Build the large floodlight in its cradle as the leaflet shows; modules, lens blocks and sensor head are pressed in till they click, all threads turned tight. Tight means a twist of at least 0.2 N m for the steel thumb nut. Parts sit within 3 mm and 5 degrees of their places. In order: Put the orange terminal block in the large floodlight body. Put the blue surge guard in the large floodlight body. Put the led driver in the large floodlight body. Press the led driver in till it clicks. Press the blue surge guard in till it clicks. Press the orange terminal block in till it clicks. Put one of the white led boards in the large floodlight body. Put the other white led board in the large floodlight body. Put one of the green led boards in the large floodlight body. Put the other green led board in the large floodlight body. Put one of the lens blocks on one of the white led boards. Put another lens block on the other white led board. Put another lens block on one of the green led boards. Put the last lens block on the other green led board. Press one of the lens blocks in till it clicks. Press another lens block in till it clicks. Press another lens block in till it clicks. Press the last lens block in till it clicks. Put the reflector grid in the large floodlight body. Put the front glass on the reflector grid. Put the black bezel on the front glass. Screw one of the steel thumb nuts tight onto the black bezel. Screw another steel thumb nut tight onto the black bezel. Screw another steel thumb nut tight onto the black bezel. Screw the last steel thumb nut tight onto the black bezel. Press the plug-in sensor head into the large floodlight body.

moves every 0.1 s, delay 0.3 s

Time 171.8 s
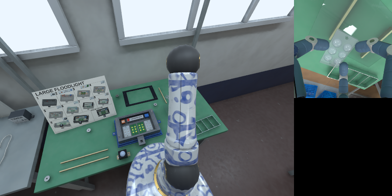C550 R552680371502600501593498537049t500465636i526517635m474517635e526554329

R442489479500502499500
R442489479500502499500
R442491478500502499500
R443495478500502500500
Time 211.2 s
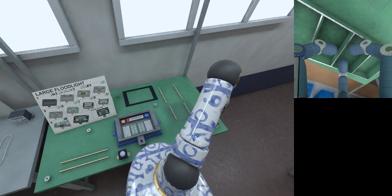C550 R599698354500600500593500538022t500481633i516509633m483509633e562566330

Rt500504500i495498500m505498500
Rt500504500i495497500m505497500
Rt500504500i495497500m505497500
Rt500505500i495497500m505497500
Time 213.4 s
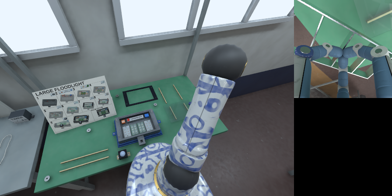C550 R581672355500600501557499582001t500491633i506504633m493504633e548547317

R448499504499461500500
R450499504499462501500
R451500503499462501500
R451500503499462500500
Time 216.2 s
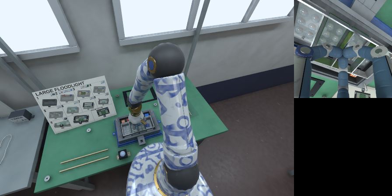C550 R484683343499600497404498470001t500491633i506505633m493504633e512548320

R501506500499500501500
R500506500
R500505500
R500505500
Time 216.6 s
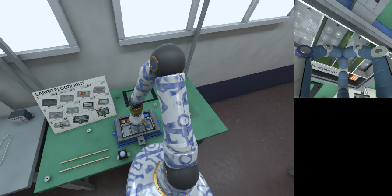C550 R484686343497600495405495470001t500491633i506505633m493505633e514550323

R500505500
R500503500
R500501500
Rt500509493m511492490
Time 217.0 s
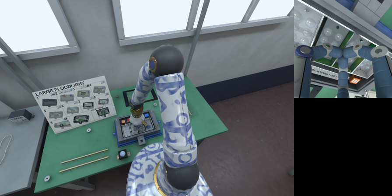C550 R484688343496600494405494470001t500491633i506505633m493504633e513552325

hold
Rt500508494i491493492m510493492
Rt500504498i496497497m505497497
Rt500499500i500500501m500500501
Ri501501500m499501500
Rt500498500i502501500m498501500
Rt500497500i502502499m498502499
Rt500495500i504503499m496502499
Rt500495500i506503499m494503499
hold
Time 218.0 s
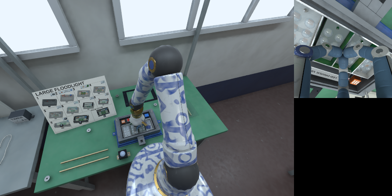C550 R484689343496600494405494470004t500490633i507506633m492506634e513552326

Ri504501500m497501500
hold
R500499500
hold
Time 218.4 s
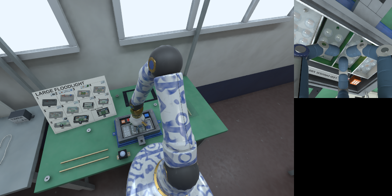C550 R484689343496600494405494470015t500484633i512508632m487508633e513552326

R500497500
R500494500i500499500
R500489499
R500484499
R500477500
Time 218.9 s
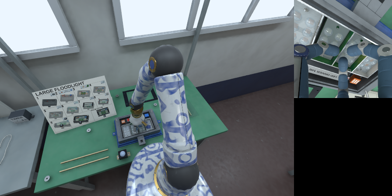C550 R484688343496600494405494470016t500484633i514509633m486508633e513552325

R500469500
R500475499
R500490499
hold
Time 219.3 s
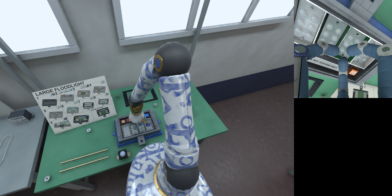C550 R484680343496600495405495470016t500484633i514508632m486508633e516548321

hold
hold
Rt500493504i506504505m494503505
Rt500468512i528516514m472516514
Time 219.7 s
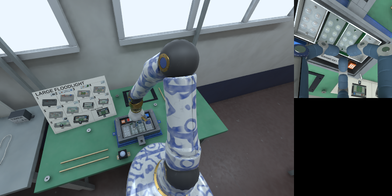C550 R484675343496600495405495470016t500484633i514508632m486508633e519544316

Rt500433508i558534510m442533510
Rt500425495i571541493m429541493
Rt500440483i554531484m446531484
Ri532518482m468518482
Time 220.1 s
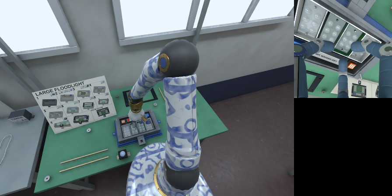C550 R484675343496600494405495470050t500466642i528516643m472516643e519544316

Rt500486491
Rt500495496
Rt500501501i499500500m500500499
R506500503t500501500i499500501m501500501
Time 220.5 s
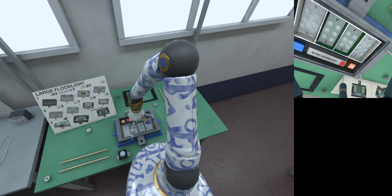C550 R484675343496600494405495470142t500394629i593553631m408553632e519544317

R513501506t500504503i495498504m505498504
R523503511501500499500t500502502i497499502m502499502
R533504515501500497500m503498502
R542504519502500496500i502501498m498501498
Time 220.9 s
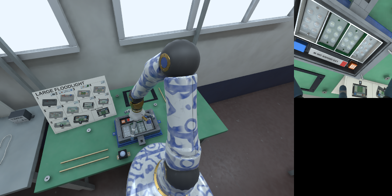C550 R485675344496600494405495470142t500393628i594554630m406554630e519544317

R549505523502500495500i501500499m500500499
R553505524503500493500
R554505525503501492500
R554505525504501492500
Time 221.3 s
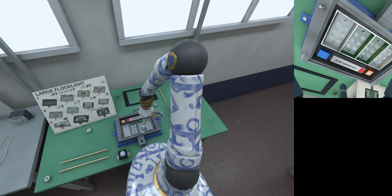C550 R501677351500600497405499469142t500395630i592554631m408553631e525545318

R555505526504500491500
R554505525504500491500
R554505525504500491500
R554505526504500491500m499501499
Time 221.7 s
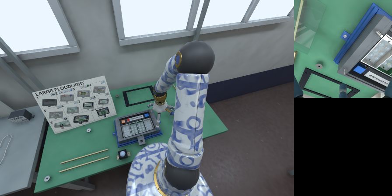C550 R524680362510599501405510470142t500395630i592553631m410552632e530547321

R554505526504500492500
R552505525503500493500
R548504523503500494500
R541504519503500495500
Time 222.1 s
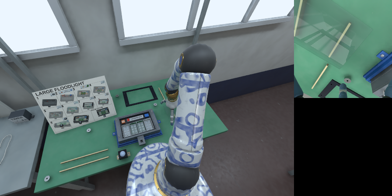C550 R548682373522597505407522471142t500395630i592553631m410552632e535551326

R534503516502500496500
R526502513502500497500
R519501510
R511501506
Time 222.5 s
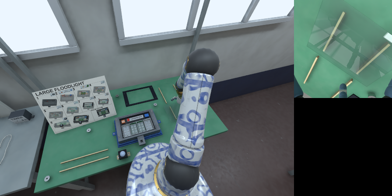C550 R568685382529595508409530472142t500395630i592553631m410553632e541557331

R504500502500500499500
hold
hold
hold
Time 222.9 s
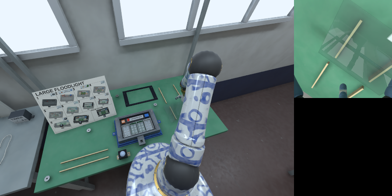C550 R575685386530595509409532472142t500395630i592553631m410553632e545560333

R500502500
R499504501
R499505501
R499505500
R499505500
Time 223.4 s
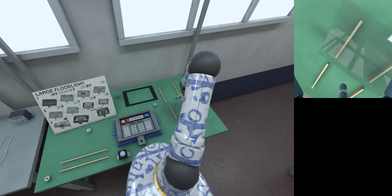C550 R575685386531595509410532472142t500395630i592553631m410553632e545560333

R498505500
R499505500
R499506500
R500506500
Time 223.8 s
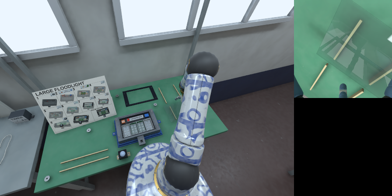C550 R575688386531595509410532472142t500395630i592553631m410553632e544562335

R500505500
R500505501
R499505501
R499506500
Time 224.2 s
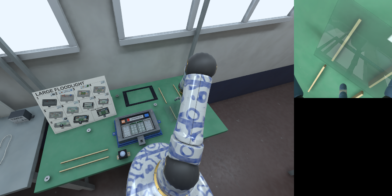C550 R574690386531595509410532472142t500395630i592553631m410553632e544564336

R499506499
R500505500501500500500
R500505500
R500505500
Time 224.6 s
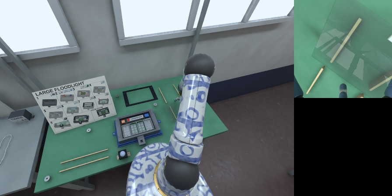C550 R574693387531595509410532472142t500395630i592553631m410553632e543565337

R500505500
R500504500
R500503500
hold
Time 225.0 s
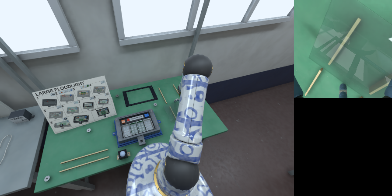C550 R574695387531595510410533473142t500395630i592553631m410553632e543567339

R500501500
R500501500
R500501500
R500501500
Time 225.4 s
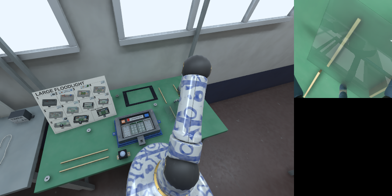C550 R574697387531595510410533473142t500395630i592553631m410553632e542568339

R500501500
R500501500
R500501500
R500501500
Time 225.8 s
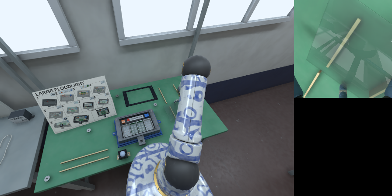C550 R574697387531595510410533473142t500395630i592553631m410553632e542568340

R500501500
R500501500
hold
Ri499500500m499500499
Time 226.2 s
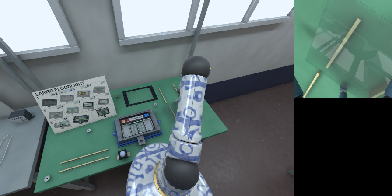C550 R574698387531595510410533472142t500395630i592553631m410553632e542569340

hold
R500500500m498501499
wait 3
Rm501500501
Ri501501499
Rt500503502i498499501
R500499500t500509507i492496505m507496504
Rt500512509i490494508m509494506
R500499500t500504504i494497505m509494507
R500500500t500503503i499500500m496503497
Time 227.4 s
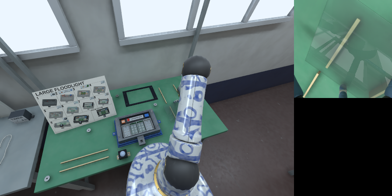C550 R574698386531595510409532472142t500396632i591552632m408553632e543569340

R500500500t500499499i498500500m501500500
R499500500t500504501i494498503m506498503
R498500500t500505502i492496506m510495506
hold
Rt500504502i491497505m508496505
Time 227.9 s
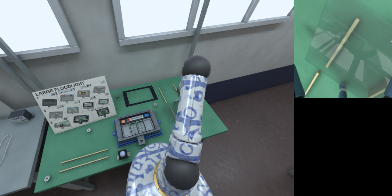C550 R574697386531595510409532472142t500404638i588550634m411551634e542568340

Ri491497505
hold
Rm508498504
hold
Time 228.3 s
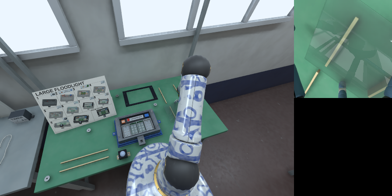C550 R573697386531595510409532472142t500411641i587548635m414547636e542568340

R500501500t500509504i480491510m520491509
R499501500t500525508i461480514m539480513
R498501500t500537507i444471512m555471511
R499502500500501499500t500531504i444473511m555473509
R500502500t500519501i444477509m555478507
R500501499i444482508m556483506
R499501499i443484508
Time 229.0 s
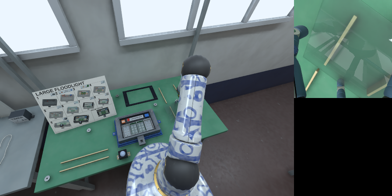C550 R572697386530595510409532472142t500434648i585539638m418537639e542568340

R499501499
R498501500t500504500
R498501500
R498501499
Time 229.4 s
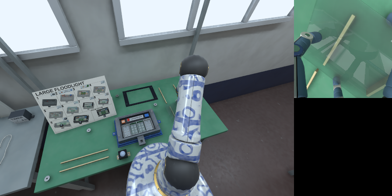C550 R572697386532594509410533473134t500449649i583529639m419527640e540568340

R498501499
R497501499
hold
R497501500
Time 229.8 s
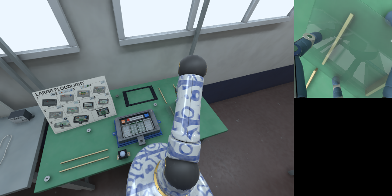C550 R571698386532594509410533473133t500450649i583527640m418526640e539568340

R497501499
R497501499i443489507
R497501499
R497501499
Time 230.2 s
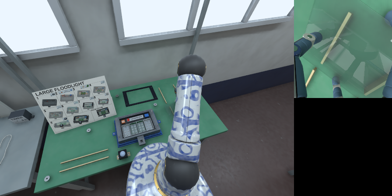C550 R570698385532594510410533473133t500450649i583526640m418526640e538568340

hold
hold
hold
R500500500
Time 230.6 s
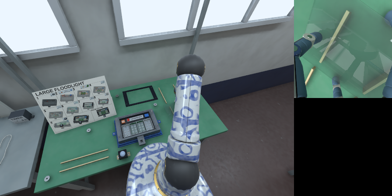C550 R569698385532594510410534473132t500450649i583526640m418526640e537568340

R500499500
R500497500
R500495500
R500494499
R500494499
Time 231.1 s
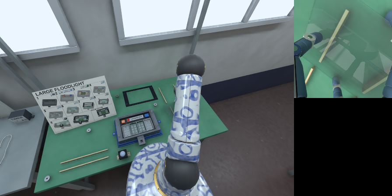C550 R569697385532594510410533473132t500451649i583526640m418526640e537568340

hold
R500497500
hold
hold
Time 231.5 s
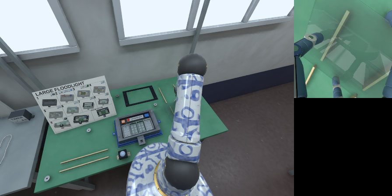C550 R569695385532594510410533473131t500452649i583526640m418526640e538566339

R499490500
R498481499500500501500
R492473496
R483469493
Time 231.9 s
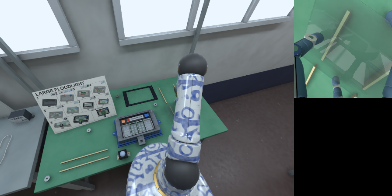C550 R569695385532594509410533473131t500452649i583527640m418526640e538566339

R471470488
R462474484
R457479482500500500500
R455483481
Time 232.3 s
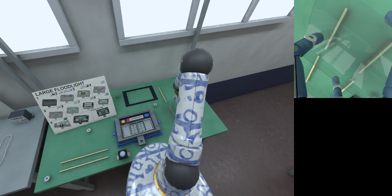C550 R564683383531594510410533473131t500452649i583526640m418526640e537558332

R454486480
R454487480499500500500
R453487480
R453487480500499500500
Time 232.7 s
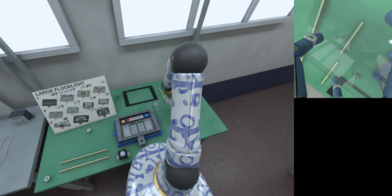C550 R545674375532594511410534473131t500452649i583526640m418526640e527549323

R453487480
R453487480
R454488481499500500500
R454489480
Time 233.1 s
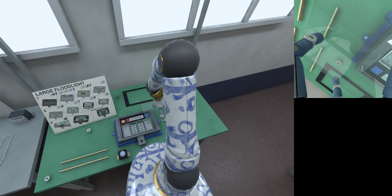C550 R525669366533594512411535472131t500452649i583526640m418526640e518543315

R453492480
R454499481
R461511484
R471521488500500500500
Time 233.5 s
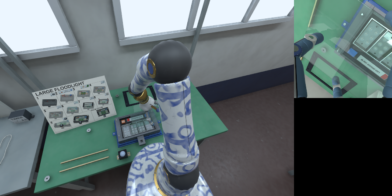C550 R505664357534593512411536472131t500452649i583526640m418526640e512541309

R484525493
R493524498
R499519500
R500512500
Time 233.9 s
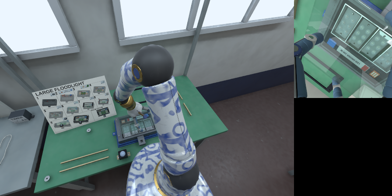C550 R491670351535593512411537472131t500453649i583527640m418526640e503544310

R500505499
hold
hold
hold
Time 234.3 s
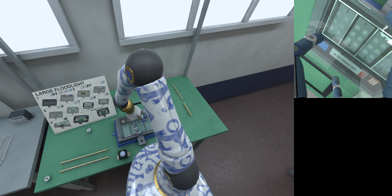C550 R490678351535593511411536472131t500453649i583526640m418526640e498549315

R501498500500499496500
R502497500500499491500
R499497500500500488500
R497497499501500487500
R497499499501500491500
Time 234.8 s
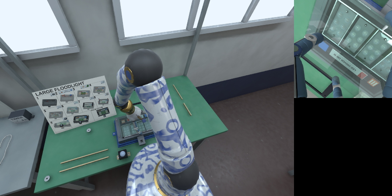C550 R490677351537592512412538471131t500453649i583526640m418526640e497549315

R498501499501500495500
R500502500
R500503500
R500502500
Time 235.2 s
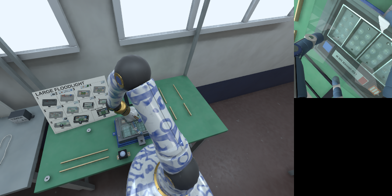C550 R490677351552585513420553472131t500453649i583527640m418526640e490554316

R499501500
R498500501
R497500502
R498501501500500502500
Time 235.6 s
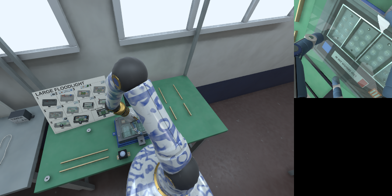C550 R490678351553584513421555472131t500453649i583527640m418526640e488555316

R499502500501500503500
R500502500502499503500
R500502499502499503500
R500502499
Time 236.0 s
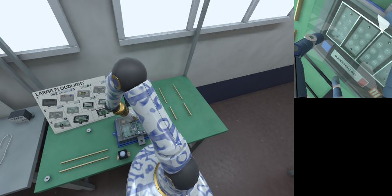C550 R489679351553584513421554472131t500453649i583527640m418526640e488556317

R500501499500500502500
hold
hold
R501500500i445487507m554487506
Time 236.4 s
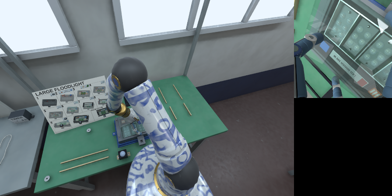C550 R489680351550585515419552473131t500453649i583526640m418525640e488555316

R502500501t500488500i457494509m542494509
R504499501t500464494i484509506m515510506
R504498501t500451486i504521496m495522496
R504499501t500460485i508523492m492524492
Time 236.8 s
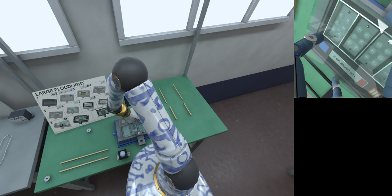C550 R489681351549586515418551473131t500453649i583526640m418525640e488555316

R502500501t500478489i508519491m491520491
R502502500t500490493i508515491m493514491
R503501501500500499500i504510494m497509495
R503500501i502507495m502501500
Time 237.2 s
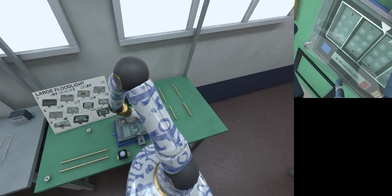C550 R491680352548586515418551473142t500407639i587541637m413541637e489555317

R503500501i499501499m502499501
Ri499500500m502497501
Ri500499500m502498501
Ri500499500
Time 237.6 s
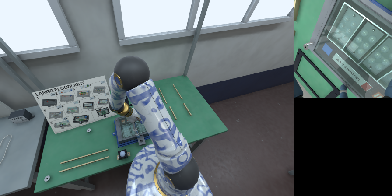C550 R492681352549586515419551473142t500397632i592555631m409555631e490555317

R501500500i499499500
Ri499499501
Ri498499501
R501499500
R501498500i498499501
R501496500m501500500
R500493500i499499500
